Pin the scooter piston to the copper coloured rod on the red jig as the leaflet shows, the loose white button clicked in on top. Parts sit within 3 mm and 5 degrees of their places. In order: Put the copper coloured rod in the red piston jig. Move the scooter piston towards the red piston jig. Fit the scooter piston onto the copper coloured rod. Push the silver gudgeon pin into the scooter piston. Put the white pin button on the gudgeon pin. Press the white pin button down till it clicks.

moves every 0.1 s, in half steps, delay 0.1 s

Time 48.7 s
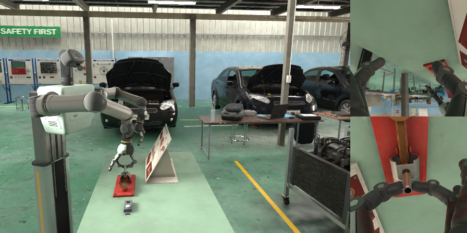C511 R429645625491600499401491488010t500484628i523581644m500511630r477581644e408542564 L428637725479584450586492450073t500546645i523401632m500455647r477400632e381555797

R496508496500500496500
R496508498
R498506498500500498500
hold
hold
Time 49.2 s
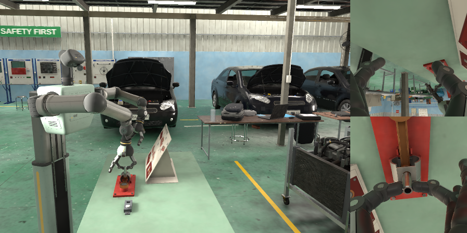C511 R429647625493600499401493488010t500484628i523581644m500511630r477581644e408543564 L428637725479584450586492450073t500546645i523401632m500455647r477400632e381555797

hold
R496500498
hold
R496502498
R496506498
R496510498
R498514500
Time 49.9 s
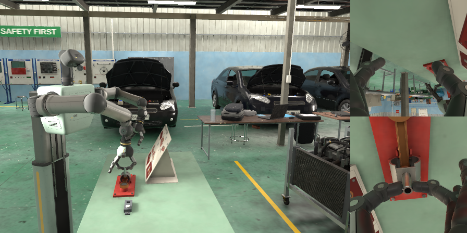C511 R429648625493600499401493488010t500484628i523581644m500511630r477581644e408544564 L428637725479584450586492450073t500546645i523401632m500455647r477400632e381555797

R498516500
R498516498
R498512498
R498508500t500505497i500499500m500492495r500499500
Rt500502499m500497499
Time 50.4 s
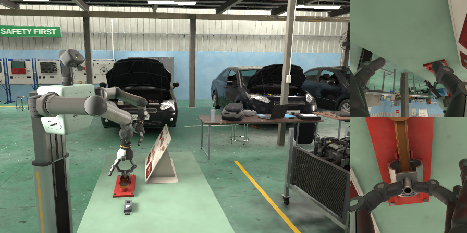C511 R429652625493600499401493489010t500484628i523581644m500511630r477581644e409546565 L428637725479584450586492450073t500546645i523401632m500455647r477400632e381555797

R496500498t500499500i500501500m500500501r500501500
Ri500501500m500501500r500501500
Rt500499500
Rt500499500m500500499
Rt500497500m500502499
